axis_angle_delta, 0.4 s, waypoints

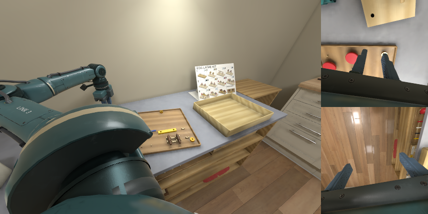R 479 -96 334, 0 0 -100, 0 100 0, 110. L 100 667 143, -1 1 -100, 58 82 0, 34. Base. Head 57 34. Camera 77 74 495, 45 69 -56, 84 -54 0

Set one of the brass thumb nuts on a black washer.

right position: 0.0 0.0 0.0
left position: 9.9 -10.8 -0.6; rotation: -0.12 -0.04 -0.99 3.7
base: 0.0 0.0 0.0
